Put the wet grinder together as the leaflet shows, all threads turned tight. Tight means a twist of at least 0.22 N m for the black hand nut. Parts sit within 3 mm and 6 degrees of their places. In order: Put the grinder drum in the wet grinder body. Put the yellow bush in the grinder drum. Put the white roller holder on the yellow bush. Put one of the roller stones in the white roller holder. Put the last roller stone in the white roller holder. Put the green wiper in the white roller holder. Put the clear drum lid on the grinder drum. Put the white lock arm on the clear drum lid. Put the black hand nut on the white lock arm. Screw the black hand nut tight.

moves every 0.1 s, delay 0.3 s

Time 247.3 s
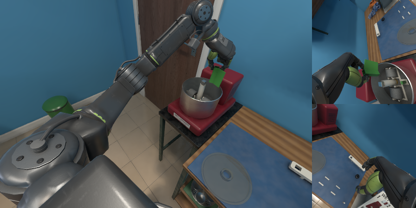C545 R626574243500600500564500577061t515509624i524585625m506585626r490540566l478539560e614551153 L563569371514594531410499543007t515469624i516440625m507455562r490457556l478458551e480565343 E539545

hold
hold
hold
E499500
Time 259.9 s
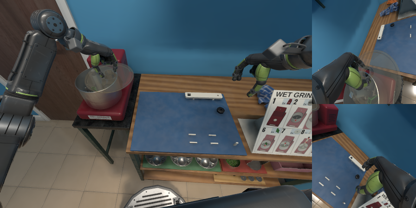C550 R576572330500600500487500599061t515509624i524585625m506585626r490540566l478539560e634549259 L448581363500600499427499431025t515481624i515427625m507455563r490457556l478458551e408573290 E491550

L470500517500496501500
L481499511501497500500
L491499504
L497498500
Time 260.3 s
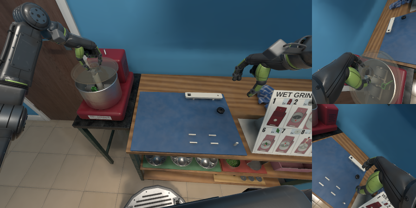C551 R576572330501600500487500599061t515509624i524585625m506585626r490540566l478539560e635549259 L432581373500600499433499426025t515481624i515427625m507455563r490457556l478458551e408567291 E491550

hold
hold
L500500499
L499502499
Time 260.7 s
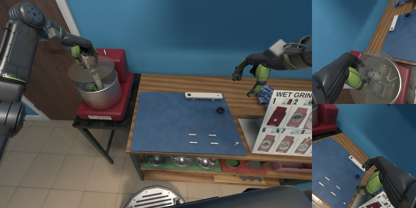C551 R576572330500600500487500599061t515509624i524585625m506585626r490540566l478539560e635549259 L429581374500600500434500425025t515481624i515427625m507455563r490457556l478458551e408566291 E491550

L499504499501500500500
L499505499
L499507499
L499509499
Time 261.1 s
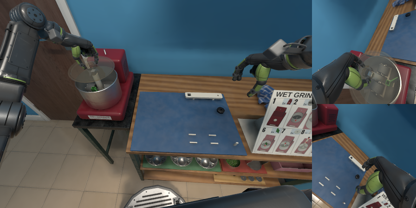C551 R576572330500600500487500599061t515509624i524585625m506585626r490540566l478539560e635549259 L429583375500600501434500425025t515481624i515427625m507455563r490457556l478458551e407567291 E491550

L499511499
L499512498
L499512498
L499512499
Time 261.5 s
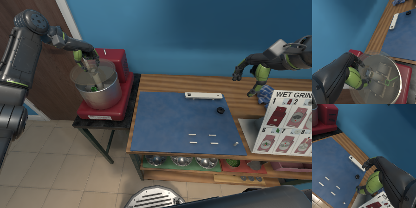C551 R576572330500600500487500599061t515509624i524585625m506585626r490540566l478539560e635549259 L429587375500600501434500425025t515481624i515427625m507455563r490457556l478458551e407569290 E491550

L499510499
L499509499
L499507500
L499506499t503474493
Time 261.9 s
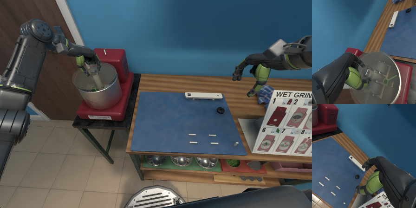C551 R576572330500600500487500599061t515509624i524585625m506585626r490540566l478539560e635549259 L429593375500600501434500425025t515481624i515427625m507455563r490457556l478458551e407573289 E491550

L500504499
L499502499
hold
hold
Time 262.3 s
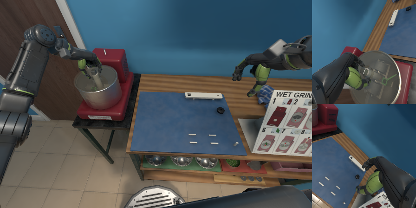C551 R576572330500600500487500599061t515509624i524585625m506585626r490540566l478539560e635549259 L429596375499600501434500425025t515481624i515427625m507455563r490457556l478458551e407574289 E491550

L499500498t502480496i502520495
Lt501493499i501507499
Lt500501500i500499500
Lt500503500i500497500
Lt500505500i500495500
Lt500508500i500492500m500501505r500502504l500500503
L500499499t500506500i500494500m500502507l500501503
Lt500503500i500497500m500501508r500502507l501502506
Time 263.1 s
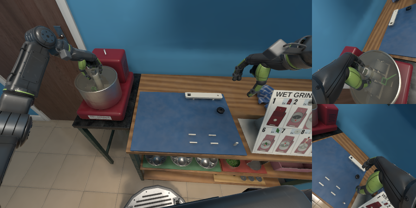C550 R576572330500600500487500599061t515509624i524585625m506585626r490540566l478539560e634549259 L429597375500600501434500425029t515483624i515424625m507455563r490457556l478458551e407574289 E491550

R499499499t500504500i500496500m500496500 L500497499m500500506r500500504l500501504
R499504504t501509500m500496499r500500499l501500499 L499492499t500499500m500500504r500500503l500500503
R499512510500501500500t500503500m500497500r500499500l501500500 L499486498m500500503r500500502l500500502
R500522519500502500500t501511499i500494500m500494499r500500499l501500499 L499478497r500500502
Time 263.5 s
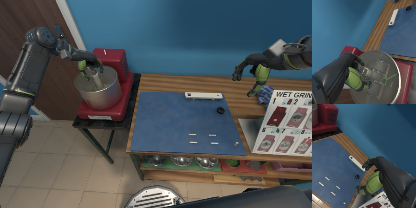C550 R576572330500600500487500599061t515509624i524585625m506585626r490540566l478539560e634549259 L429597375499600501434500425037t515489624i515418625m507457570r490459561l479460555e407574289 E491550

R500530527500503500500t500498500i501500500m500500501r500500501l500500501 L498471495500498500500r500500502
R500535531500503500500i500501500m500501500l500500501 L494471486501495499500r500500502l500500501
R500536533501503500500t499494500l500500501 L489477474500492499500
R499536533501504499500 L483484462499487500500r500501501
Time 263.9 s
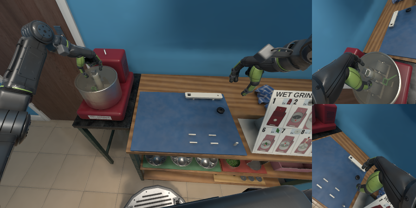C550 R576579336500600499489501599047t516517624i524579626m506579625r490540566l479539559e634550264 L429589374500600501434500425036t515488624i515418625m507457574r490459564l478460558e407570290 E491550

R499537533501504499500l500500499 L481490455499484500500l501501501
R499537534501503500500r500500499 L480493452500484499500
R500537534501503500500 L480493452499484499500
R500537535501504500500 L481492452499484500500
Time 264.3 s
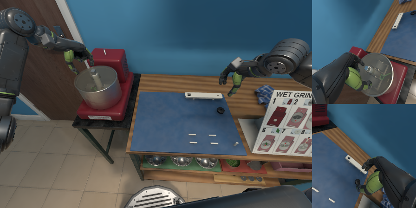C551 R576596351501600499494501600054t515513624i524581625m506581625r490540567l479539560e630554273 L424581362499600501447501415036t515488624i515418625m507457574r490460566l478460559e395574279 E491550

R500537535501504500500e484512526 L481493452499484500500
R500537534501504499500 L481493453499483499500
R500536534501504499500 L480493452499483499500
R500535533501503500500 L480493452499484499500
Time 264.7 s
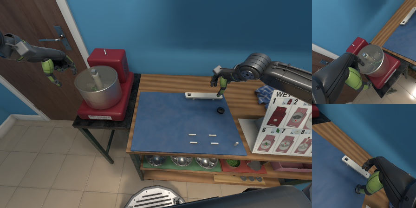C550 R576613367500600499499501600054t515512624i524581625m506581625r490540566l478539559e624560285 L416577341499600502469501405036t515488624i515418625m507457574r490460566l479461560e384578263 E491550

R501532531501503500500 L481492452498484499500
R501524523 L481492454498484500500
R500515515501502500500 L482494457499485500500
R500506507 L487495467499489499500e492484463
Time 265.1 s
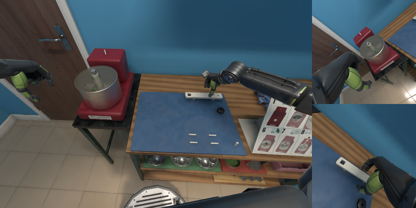C550 R577629382501600499503501600054t515512624i524581625m506581625r490540566l478539559e615567295 L408575321500600501494501400036t515488624i515418625m507457574r490460566l479461560e375574243 E491550

L493496479499493499500e496491478
L496498490e499497491
hold
hold
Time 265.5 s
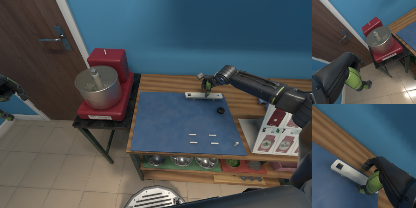C550 R577636387501600499506501600054t515512624i524581625m506581625r490540566l478539559e611569299 L401572305500600500514500401036t515488624i515418625m507457574r490460566l479461560e372569228 E491550

L500499499500500501500
hold
hold
hold
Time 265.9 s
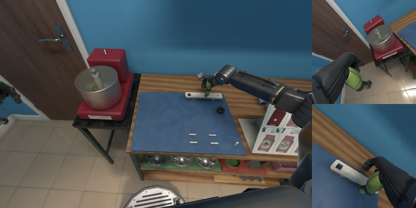C550 R577636387501600499506500600054t515512624i524581625m506581625r490540566l478539559e611569298 L401572304500600500515500401036t515488624i515418625m507457574r490460566l479461560e371568227 E491550

R501499499 L501499499
hold
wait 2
R501502500
R502505501
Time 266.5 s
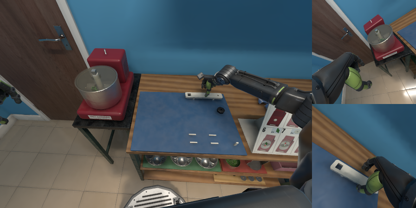C550 R577635387501600500506500600054t515512624i524581625m506581625r490540566l478539559e611569298 L401572304500600500515500401036t515488624i515418625m507457574r490460566l479461560e371568227 E491550

R503510501501499500500
R503514501
R502516501
R501514500t500506500i500494500m500494500
R501510499t500512500i500488500m500488500
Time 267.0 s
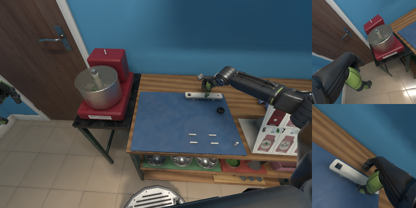C550 R578639388501600500505500600054t515512624i524581625m506581625r490540566l478539559e610571298 L401572304500600500515500401036t515488624i515418625m507457574r490460566l479461560e371568227 E491550

R501506499t500512500i500488500m500488500
Rt500511500i500488500m500488500
R500500499t500503499i500498499m500499499
Rt501515497i499494498m500495498r500500498l501500498
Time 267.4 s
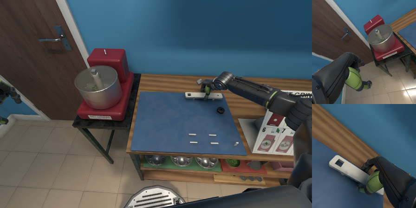C550 R578645388501600500505500600039t515519624i524573626m506574625r490540566l478539559e609573299 L401572304500600500515500401036t515488624i515418625m507457574r490460566l479461560e371568227 E491550

Rt503526493i498490497m500491496r500500497 L501500499
Rt503528492i498487497m499488496l501501497
Rt503529491i499485496m499485495r500500497
R500499499i499484496r500500497l501500498
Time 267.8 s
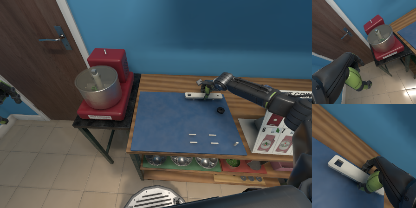C550 R578645389501600500505500600036t515521624i524571625m506572625r490540565l479539558e609574299 L401572304500600500515500401036t515488624i515418625m507457574r490460566l479461560e371568227 E491550

R500493499t503528492l500500498e501494501
R501486499r500500497l500500498
R501473500
R500464499t503529491i498485496r500501497l500501498
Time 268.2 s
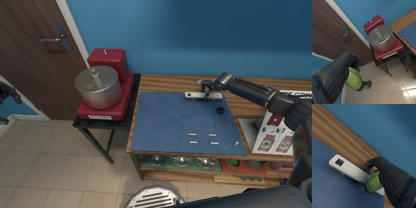C550 R578645388501600500505500600034t515522624i524571625m506571625r490540561l479540556e609573299 L401572304500600500515500401036t515488624i515418625m507457574r490460566l479461560e371568227 E491550

R500458499
R500457499
R500457499r500501498l500501498
R500457500
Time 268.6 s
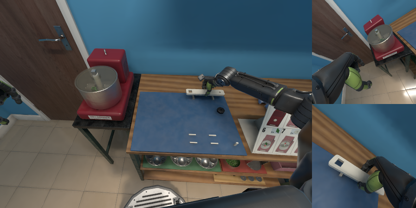C550 R578633388501600501505499600034t515522624i524571625m506571625r490540558l479540553e612567298 L401572303500600500515500401036t515488624i515418625m507457574r490460566l479461560e371568227 E491550

R500457500e503483500
R500457499m500486495r499501499e502483501
R501457499e501485501
R500457499e499486503
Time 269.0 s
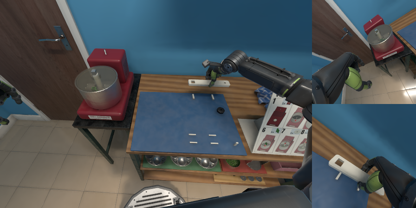C550 R578615389501600501505499600034t515522624i524571625m506571625r490541556l478541551e614561297 L401572303500600500515500401036t515488624i515418625m507457574r490460566l479461560e371568227 E491550

R500458499e499486502
R500462499
R500471499
R500481499
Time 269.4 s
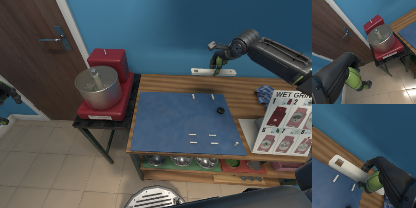C550 R578596389501600501505499600034t515522624i524571625m507571625r490542556l478542551e614554298 L401572303500600500515500401036t515488624i515418625m507457574r490460566l479461560e371568227 E491550

R501490499 L500499499
hold
R500499499
hold
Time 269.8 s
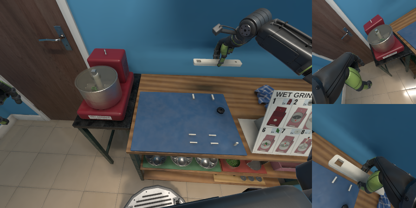C550 R578586389501600500505500600034t515522624i524571625m507571625r490542556l478542551e614551299 L401572303500600500515500401036t515488624i515418625m507457574r490460566l479461560e371568227 E491550

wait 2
B501502503
B503507514
B507514528
R496498500500499499500 B510522542
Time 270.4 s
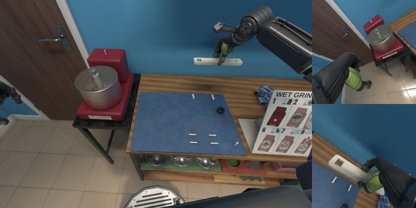C550 R578586389501600500505500600034t515522624i524571625m507571625r490542556l478542551e613551299 L401572303500600500515500401036t515488624i515418625m507457574r490460566l479461560e371568226 E491550

B512528554
B514533563
B515536568
B516537571
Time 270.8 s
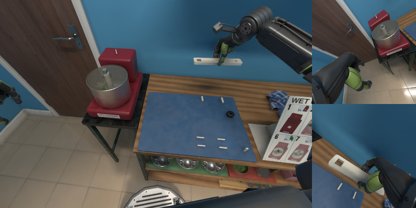C550 R577586389500600500504500600034t515522624i524571625m507571625r490542556l478542551e608552302 L400572304499600500515500401036t515488624i515418625m507457574r490460566l479461560e368568224 E491550

B515536571
B514535567
B513531560
B512526551
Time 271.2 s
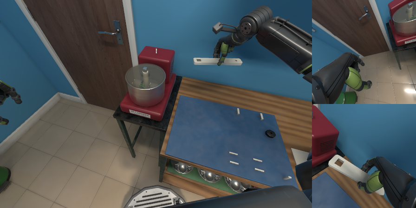C551 R578586388501600500504500600034t515522624i524571625m507571625r490542556l478542551e610551302 L401572303500600500515500401036t515488624i515418625m507457574r490460566l479461560e370568223 E491550

B509520539
B506513525
B502505511
hold
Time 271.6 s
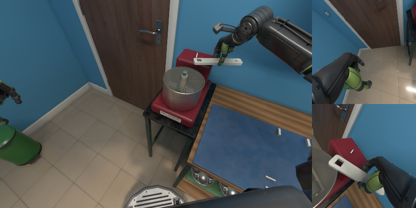C551 R578586388501600500504500600034t515522624i524571625m507571625r490542556l478542551e613551300 L401573303500600500515500401036t515488624i515418625m507457574r490460566l479461560e372568225 E491550

hold
hold
hold
hold
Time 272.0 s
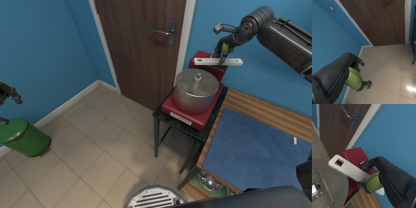C550 R579586388501600500504500600034t515522624i524571625m507571625r490542556l478542551e614551298 L401572303500600500515500401036t515488624i515418625m507457574r490460566l479461560e372568227 E491550

hold
hold
hold
hold
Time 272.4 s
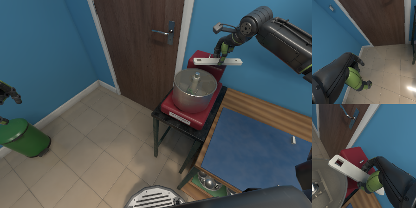C550 R578586389501600500504500600034t515522624i524571625m507571625r490542556l478542551e614551299 L401572304500600500515500401036t515488624i515418625m507457574r490460566l479461560e372568227 E491550

E499500
E485497
E458492
E424485
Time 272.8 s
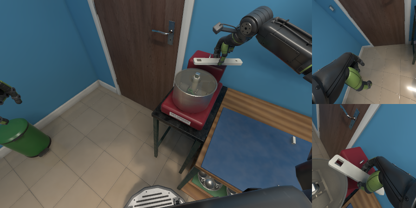C550 R578586389501600500504500600034t515522624i524571625m507571625r490542556l478542551e613551299 L401572303500600500515500401036t515488624i515418625m507457574r490460566l479461560e371568227 E491550

E394479
E374474
E369473
E379475
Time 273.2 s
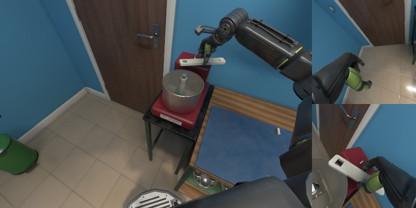C548 R544587400501600500484500599034t515522624i524571625m507571625r490542556l478542551e597552319 L388573280500600500535500406036t515488624i515418625m507457574r490460566l479461560e375569199 E479548

E403481
E438488
hold
hold
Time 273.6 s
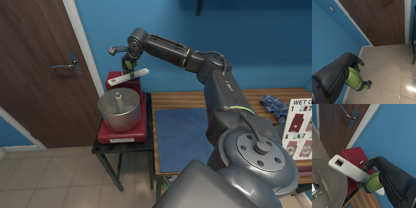C542 R449589394501600501434500575034t515522624i524571625m507571625r490542556l478542551e536555353 L378576211500600500579500439036t515488624i515418625m507457574r490460566l479461560e410571135 E448541

hold
hold
hold
hold
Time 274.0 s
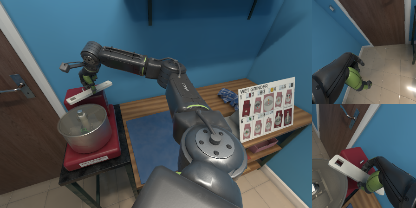C540 R423590384500600501423500564034t515522624i524571625m507571625r490542556l478542551e516555357 L383576191500600500588500452036t515488624i515418625m507457574r490460566l479461560e425572121 E439540

R500497497500495500500
R498495495500489500500
R496493492500482500500
R494491489500475500500
R492490487500470501500
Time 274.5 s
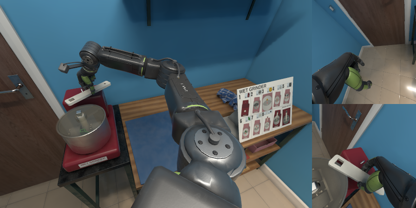C540 R422589382501600501418500558034t515522624i524571625m507571625r490542556l478542551e516555357 L383576191500600500588500452036t515488624i515418625m507457574r490460566l479461560e426572121 E439540

R491490486499468501500
R492492486500468500500
R492493486500469500500
R493496487500471500500
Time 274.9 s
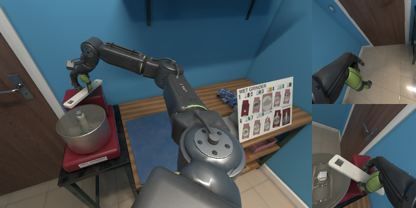C540 R419586377500600500402500519034t515522624i524571625m507571625r490542556l478542551e513556356 L383576191500600500588500452036t515488624i515418625m507457574r490460566l479461560e426572121 E439540

R494499489500474500500
R497502493500482500500
R499502496500490500500e492497498
R501501498
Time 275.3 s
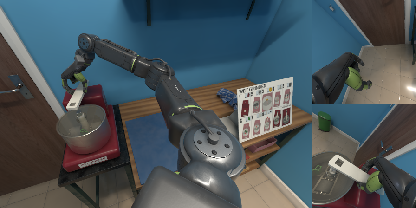C540 R415585372500600500403500475034t515522624i524571625m507571625r490542556l478542551e504556354 L383576191500600500588500452036t515488624i515418625m507457574r490460566l479461560e426572121 E439540

hold
hold
hold
R500499500501500500500
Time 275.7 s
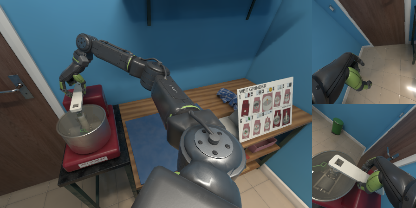C540 R415586371500600499406500466034t515522624i524571625m507571625r490542556l478542551e502555354 L383576191500600500588500452036t515488624i515418625m507457574r490460566l479461560e426572121 E439540

R500500500
R500501500
R501503501
R501504501500500499500
R500504501
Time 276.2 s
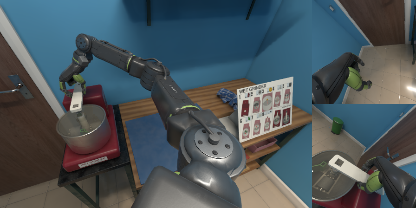C540 R414586371501600500406501466034t515522624i524571625m507571625r490542556l478542551e502556354 L383576191500600500588500452036t515488624i515418625m507457574r490460566l479461560e426572121 E439540

R500504500501500500500
R501504499
R501505499
R501505500
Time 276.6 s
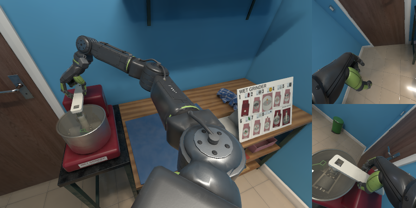C540 R414588371501600500406501466034t515522624i524571625m507571625r490542556l478542551e501556353 L383576191500600500588500452036t515488624i515418625m507457574r490460566l479461560e426572121 E439540

R501505500
R501506500
R501507499
R501506499
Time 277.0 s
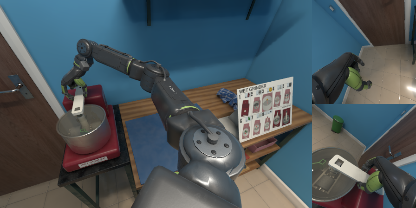C540 R414591371501600501406502466034t515522624i524571625m507571625r490542556l478542551e502558353 L383576191500600500588500452036t515488624i515418625m507457574r490460566l479461560e426572121 E439540

R501506500
R501505500
R501504500
R502502500
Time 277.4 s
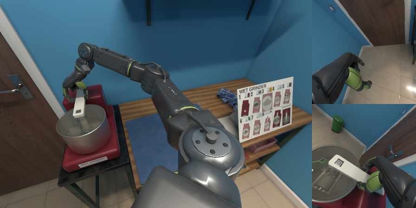C540 R414595371501600501406502466034t515522624i524571625m507571625r490542556l478542551e502560353 L383576191500600500588500452036t515488624i515418625m507457574r490460566l479461560e426572121 E439540

hold
hold
hold
hold
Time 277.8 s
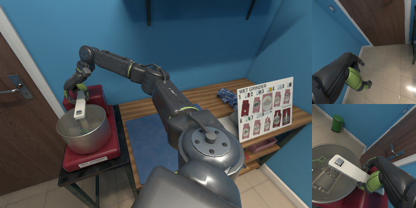C540 R414596372501600501406501466034t515522624i524571625m507571625r490542556l478542551e503560354 L383576191500600500588500452036t515488624i515418625m507457574r490460566l479461560e426572121 E439540

R501500499t503522494i499489498m499489497r500501500
Rt501508498i500496499m500496499
Rt500499500i500501500m500501500r500499500
Rt500497500i500503500m500503500r500499500
Rt500496500i500505500m500505500
Rt500493500i500509500m500509500r500499504l500499504
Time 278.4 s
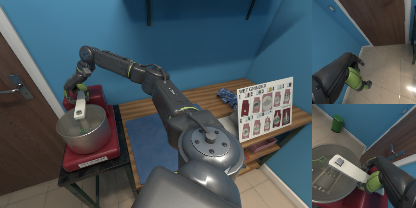C540 R414596371501600501406501466036t515520624i524571625m507571625r490543556l478542551e503560354 L383576191500600500588500452036t515488624i515418625m507457574r490460566l479461560e426572121 E439540

Rt500495500i500506500m500506500l500499503
Rt500497500r500499507l501498506
R501497500l500500503
R501492500t500501500r500499503l500500503
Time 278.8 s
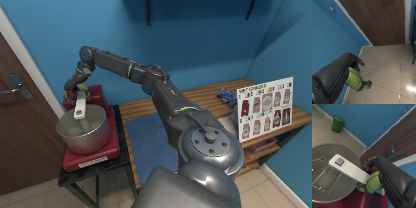C540 R414597371501600501406502466050t515514624i524579625m507580625r490541559l478541554e503560354 L383576191500600500588500452036t515488624i515418625m507457574r490460566l479461560e426572121 E439540

R503487500500501500500t500498500i500502500m500502500r500500502l500500502
R511483501500505500500r500500502
R522481503500510500500r500500502
R536487505499516500500l501500501
